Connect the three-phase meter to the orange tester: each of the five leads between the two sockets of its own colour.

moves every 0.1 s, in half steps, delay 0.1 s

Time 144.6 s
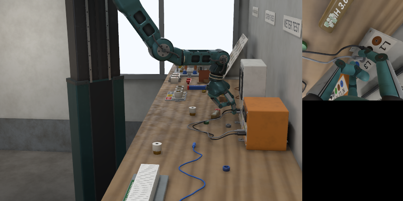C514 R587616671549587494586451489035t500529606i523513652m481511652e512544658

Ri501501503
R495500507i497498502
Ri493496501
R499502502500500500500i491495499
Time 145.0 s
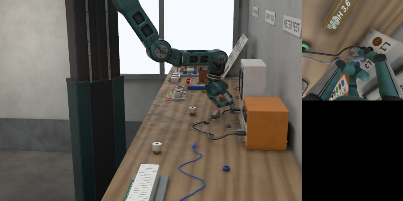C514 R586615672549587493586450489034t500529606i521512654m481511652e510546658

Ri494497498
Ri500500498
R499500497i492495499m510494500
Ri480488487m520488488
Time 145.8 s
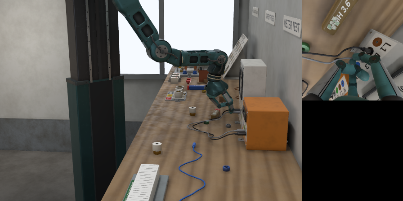C514 R586616672549587493586450489015t500529606i507504649m491505648e509546658

Rt500500499
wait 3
R509500499
R518502499
R529500497
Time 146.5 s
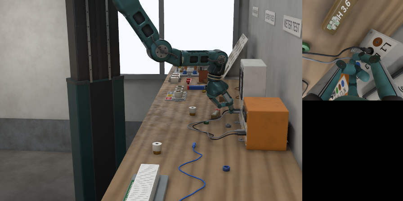C514 R586616672549587493586451489015t500529605i507504649m491505648e510545658

R541498495t500500501
R543498494
R546496493
R543498494t500500499
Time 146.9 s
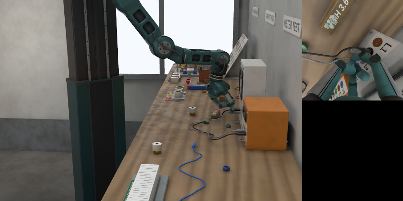C514 R587616672547588493587452489015t500529606i507504647m492505647e515542658

R541496495
R527496498
R511496500
R502498501
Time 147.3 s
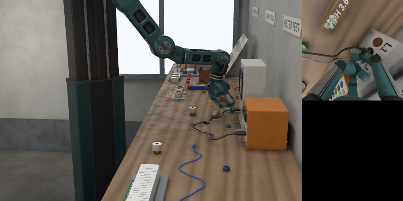C514 R587616672548588493587452489015t500529605i507504647m492505647e514543658

R496498500
R496498500
Rt500500501
hold
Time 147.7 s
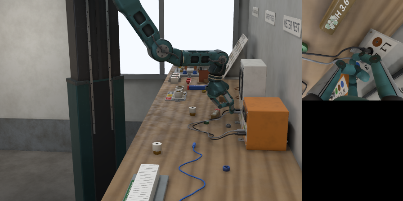C514 R587616672549587493586450489015t500529605i507504648m492505648e510545658

hold
Rt500500499
hold
Ri498499497m502499496
Ri510506499m490506499
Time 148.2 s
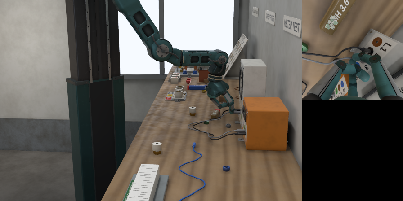C514 R587616672549587493586450489015t500529605i507504648m491505648e510545658

Rt500500501
Ri510506498m490506498
Ri509505503m493504502
Ri504502505m497501505
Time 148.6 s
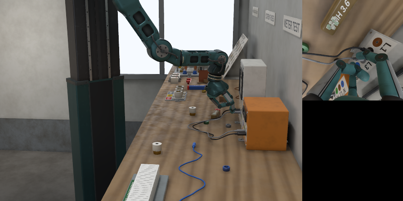C514 R586616672549587493586450489030t500529606i517510646m482511645e510545658

Ri499500504m502499504
Ri498499504m502499504
Ri497498503
Ri499500502
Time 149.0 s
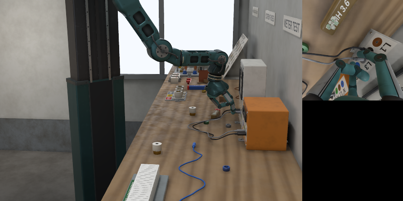C514 R586616672549587493586450489032t500529606i519511652m481511651e510545658

Ri500500501
hold
Ri502501499
hold
Ri503502498
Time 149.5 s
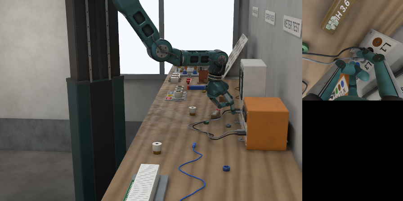C514 R586616672549587493586450489032t500529606i518510652m481511652e510545658

Ri502501499
Ri502501500
Ri501500502
Ri500500503
Ri499499504
R502502501
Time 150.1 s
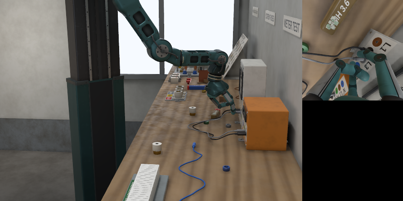C514 R586616672549587493586450489032t500529606i519511652m481511652e510545658

R499490497
R495466491i502501499
R493454475501492498500i501501498
R494458450500476494500
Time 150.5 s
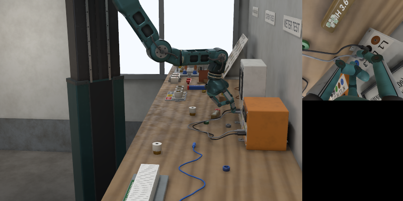C514 R586613671549587493586450489032t500529606i518511655m481511652e509546657

R493468431499466491500i500500499
R490480423499466491500
R482492422497466492500
R472498424496464494500
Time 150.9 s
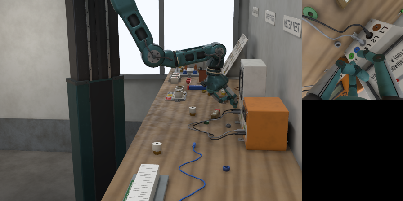C514 R584605658554584505583445507032t500529606i519511653m481511652e502550650

R464498429494464498500
R458500434494464500500
R454502437494464500500
R452500436496462500500
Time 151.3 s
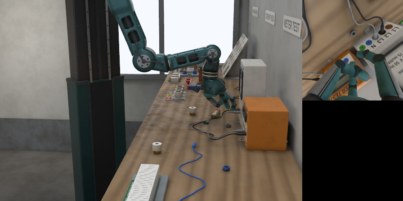C514 R577605643553583517577444531032t500529606i518511653m481511652e494553644

R452498436495462502500
R455496435494464504500
R456494437496464505500
R456490437497464507500
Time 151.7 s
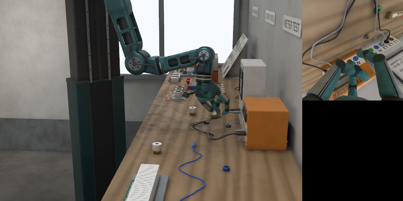C514 R566604628546584529566446553032t500529606i518511653m481511652e489555640

R456494437499464508500
R455504439500464506500
R454514443500464504500
R452522447500464504500
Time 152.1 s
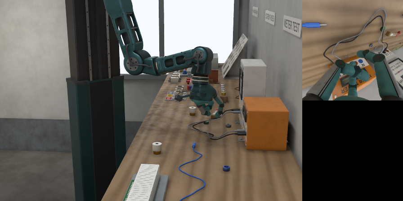C514 R556604615532586539551449569032t500529606i518511653m481511652e489554635

R452528448500462504500
R453534451499462502500
R457534457500466500500
R464528466500474500500
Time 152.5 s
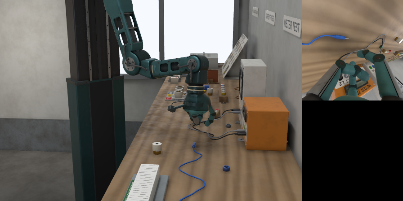C514 R545610604518586547531450581032t500529606i518511653m481511652e488553631

R475520477497482501500
R486512488497488501500
R494506493
hold
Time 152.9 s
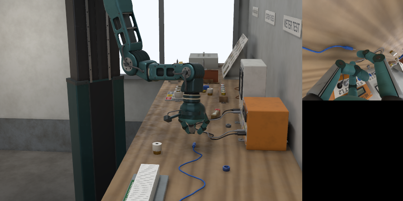C514 R539615598510587549518450585032t500529606i518511653m481511652e487553629

hold
hold
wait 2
R501512503
R501524503500498500500
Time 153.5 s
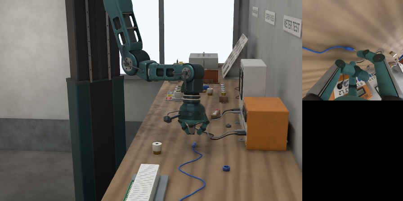C514 R539615598510587549518450585032t500529606i518511653m481511652e487553628

R501530503
R503534503
R503534503
R502530501
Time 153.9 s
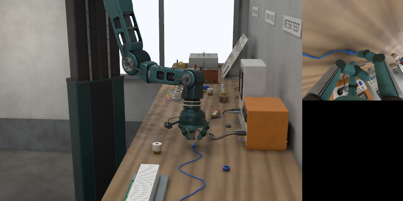C514 R540621598510587549517450585032t500529606i518511653m481511652e488553628

R500522500
R498512499
R498506499
R500502500
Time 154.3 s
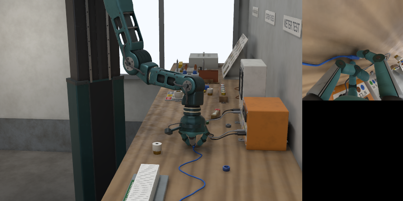C514 R540626599510587549517450585032t500529606i518511653m481511652e489553628

hold
hold
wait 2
Ri491495500m509495500
Ri480488488m520489489
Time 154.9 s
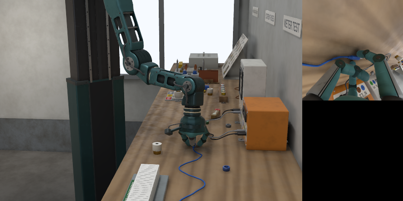C514 R540626599510587549517450585032t500529606i518511653m481511652e489553628

Ri480488488m520488488
Ri481489486m519489486
Ri481489486m519489486
hold
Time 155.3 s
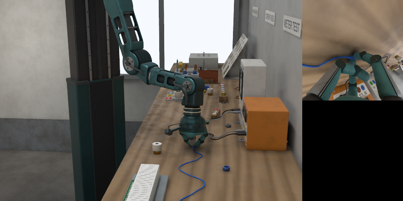C514 R540626599510587549517450585019t500529606i510506650m489506649e489553628

Rt500500499
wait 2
R500490500
R500478500
R500462500
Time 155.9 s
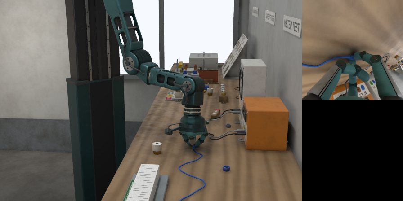C514 R540625599510587549517450585019t500529605i510506650m489506649e489553628

R500454500
R500458500
R500470500
R500484500
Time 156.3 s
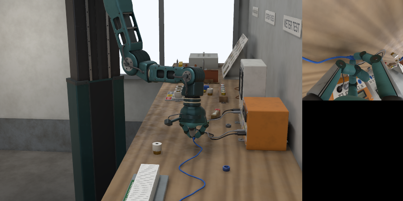C514 R540617599510587549517450585019t500529605i510506650m489506649e488553629

hold
hold
R503492514501508498500
R506482528501518498500
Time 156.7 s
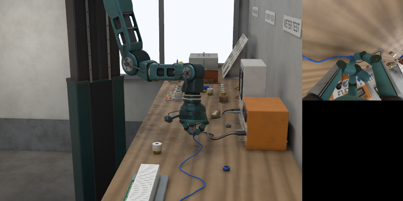C514 R540615599510587549517450585019t500529605i510506650m489506649e487553629

R510476545500528500500
R516472556499534502500
R520476562500536500500
R524482563500536500500
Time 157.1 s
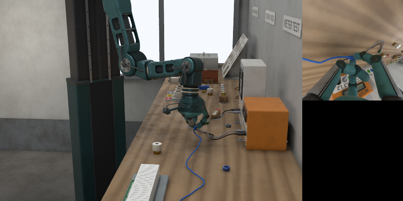C514 R542610607519587546533451580019t500529605i510506650m489506649e484555634

R529488563501536498500
R531494562501536496500
R531500562500536494500
R530504559499536491500
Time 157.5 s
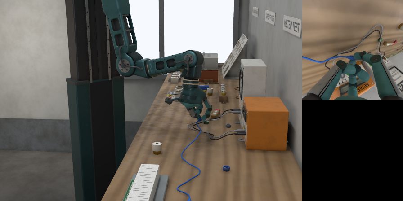C514 R549607621532587538553450568019t500529605i510506650m489506649e481556640

R529506561501536492500
R529506563503536493500
R528506565503536493500
R526508564505536493500
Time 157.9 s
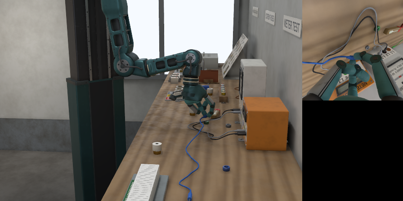C514 R556608635546585527567447552019t500529605i510506650m489506649e477557644

R523508565507538494500
R523506567508538497500
R527506567508536501500
R533506563507536503500
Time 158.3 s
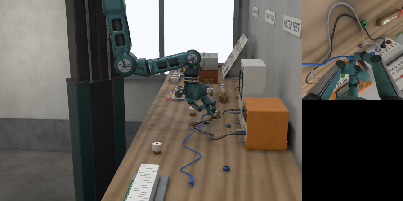C514 R561610649555582516576443530019t500529605i510506650m489506649e477557647

R541506555506536507500
R551504546505536509500
R558504534502534512500
R559506524501532513500
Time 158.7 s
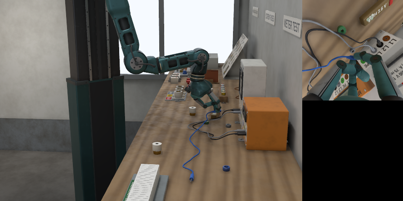C514 R570611661554584504584445505019t500529605i510506650m489506649e488555650

R552512514501524509500
R540516507500516504500
R525514501
R513510499
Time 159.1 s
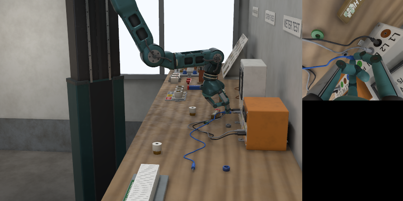C514 R581614665548587494587451489019t500529605i510506650m489506649e504549654

R505504498
hold
R502500501
hold
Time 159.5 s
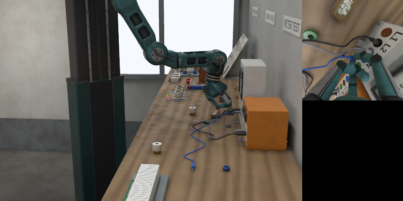C514 R583615664548587494587452488019t500529605i510506650m489506649e506548654

hold
hold
R503500497500502500500
R510500497
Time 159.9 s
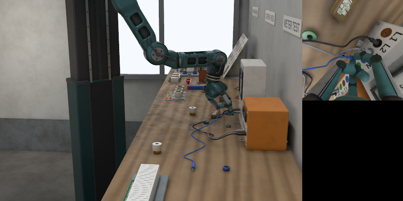C514 R583615665548587494587452488019t500529605i510506650m489506649e506548654

R512498498
R509498499
R507500499
R507500499
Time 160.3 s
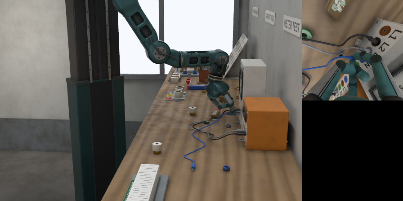C514 R585615664548587493587452488019t500529605i510506650m489506649e508547654

R507500499
R509500499
R512500498
R513500501
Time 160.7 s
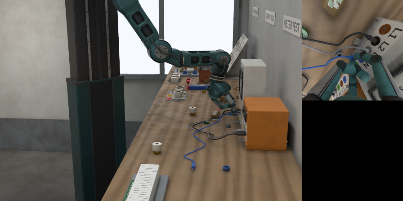C514 R587615664548587493587452487019t500529605i510506650m489506649e510545654

R513500501
R513498499
R511498500
hold
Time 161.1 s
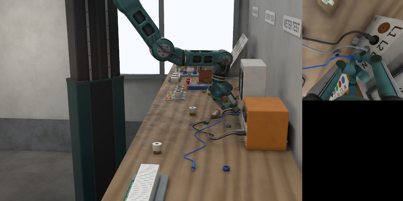C514 R589615663548588493587452488019t500529605i510506650m489506649e513544654

R504498501499500497500
hold
hold
Ri498499496m502499496
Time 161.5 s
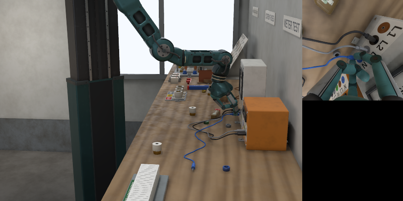C514 R589615663548587493586451488019t500529605i510506650m489506649e512544655

Ri510506498m490506498
hold
Rt500500501i512507500m489506499
Ri504502503m496502503
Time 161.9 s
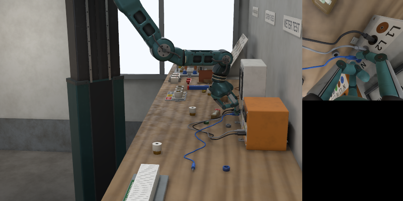C514 R589615664549587493586451488031t500529605i518510648m482511647e513544655

R499500497i499499504m502499504
Ri490494502
Ri490494502m503498502
Ri495497501m502499501
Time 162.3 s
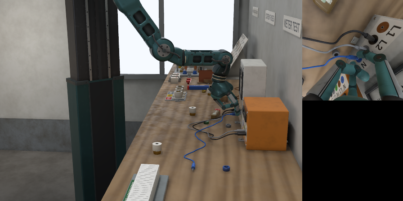C514 R589615663549587493586451488029t500529606i516509651m481511651e513544655

Ri502501501
R500500500i504503501
hold
R498500499
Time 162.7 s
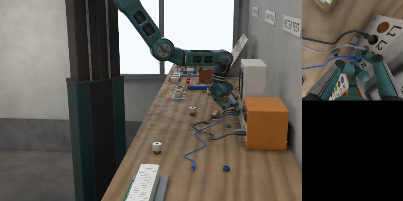C514 R589615663549587493586451488028t500529606i515509652m482510652e513544655

R487500501m500500501
R475500503501498498500i501501500
R474502505
R480502503
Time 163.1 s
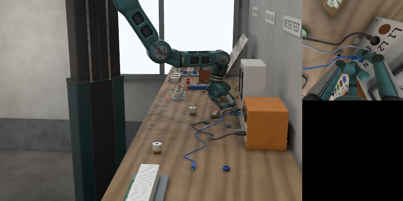C514 R586615664549587494586450488029t500529606i517510653m482510653e509546654

R488502502
hold
hold
hold
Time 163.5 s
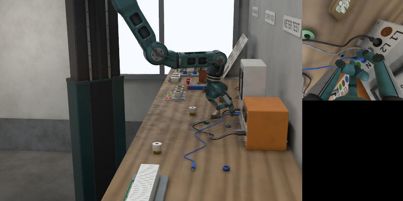C514 R584616664549587494586450488030t500529606i517510653m482510653e506548654

R500500500
hold
Ri492495500m509495500
Ri480488488m520488488
Ri480488488m520488488
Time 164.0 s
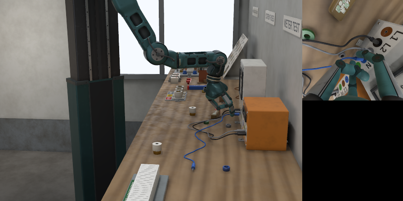C514 R584616664549587494586450488027t500529606i516509653m484509653e506548654

Ri481489486m519489486
Ri481489485m519489485
hold
hold
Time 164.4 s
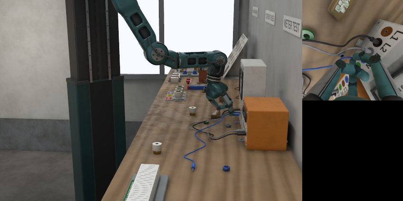C514 R584616664549587494586450488015t500529606i508505649m492505649e506548654

Rt500500499
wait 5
R497498501
hold
hold
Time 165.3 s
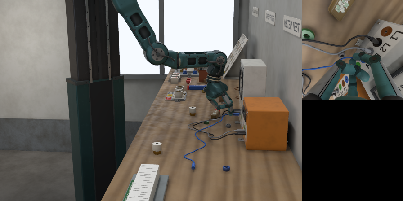C514 R584616664549587494586450488015t500529605i508505649m492505649e506548654

R507502499
R519502497
R534498496
R547498495
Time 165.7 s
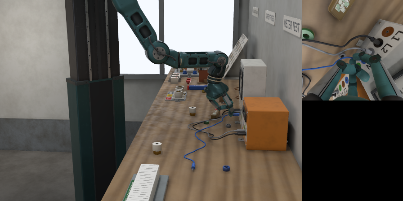C514 R584616664548588494587452488015t500529605i508504649m492505649e508547654

R552496493
R557496493
Rt500500501
R543498496
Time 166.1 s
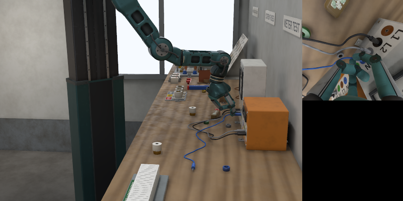C514 R586616664546588494588453489015t500529605i508504648m492505647e513544655

R527498498
R513498499
R504498501
R497498501
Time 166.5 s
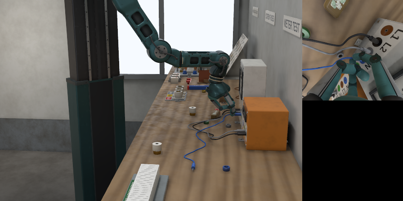C514 R586616664548587494587451488015t500529606i508504648m492505648e510546654

R496498500499500497500
Rt500500499
hold
hold
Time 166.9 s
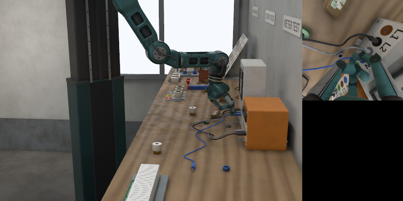C514 R586616664549587493586450489015t500529606i508504648m492505648e508547654

R497500501t500500501i510506499m490506499
hold
Ri510506498m490506498
Ri511507502m490506501
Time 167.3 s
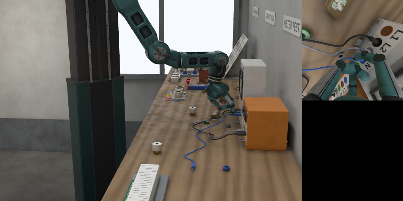C514 R585616664549587493586450489026t500529606i515508647m485509647e508547654

Ri505503504m496502504
Rt500500499i500500504m500500504
Ri496497503m502499503
Rt500500499i493496502m502499502
